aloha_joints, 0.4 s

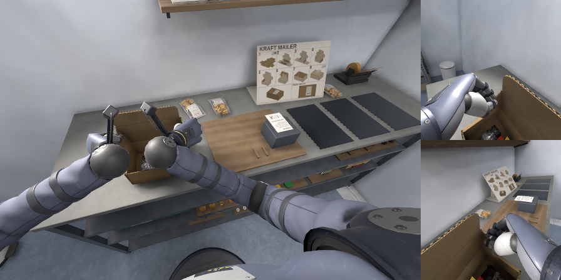R joints 33 0 -52 111 -37 -115 118, 537 -36 1008, 72 18 -67, 29 -96 5, 0, tips 18 42 123, 22 57 127, 4 53 125, -12 48 119, -28 58 109. L joints 50 39 -65 127 2 -109 142, 546 178 1011, 71 -23 -67, -36 -93 -5, 0, tips 17 -40 123, 20 -54 125, 4 -51 124, -12 -51 121, -27 -56 109. Torso joints 715. Base. Head -16 50. Camera 121 -21 1422, 62 -17 -77, -27 -96 0
[0.875, 0.688, -1.132, 2.217, 0.027, -1.897, 2.479, 0.00, 0.017, -0.040, 0.123, 0.020, -0.054, 0.125, 0.004, -0.051, 0.124, -0.012, -0.051, 0.121, -0.027, -0.056, 0.109, 0.568, -0.003, -0.910, 1.944, -0.645, -2.000, 2.058, 0.00, 0.018, 0.042, 0.123, 0.022, 0.057, 0.127, 0.004, 0.053, 0.125, -0.012, 0.048, 0.119, -0.028, 0.058, 0.109, 0.715, 0.000, 0.000, 0.000, -0.273, 0.875]

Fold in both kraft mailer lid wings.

[0.715, 0.734, -1.256, 2.269, -0.257, -1.829, 2.613, 0.00, 0.016, -0.055, 0.117, 0.020, -0.040, 0.119, 0.004, -0.047, 0.122, -0.012, -0.050, 0.121, -0.027, -0.057, 0.109, 0.410, 0.069, -1.039, 1.974, -0.811, -1.891, 2.219, 0.00, 0.017, 0.057, 0.117, 0.020, 0.039, 0.120, 0.004, 0.051, 0.124, -0.012, 0.049, 0.120, -0.028, 0.058, 0.109, 0.714, 0.000, 0.000, 0.001, -0.271, 0.875]
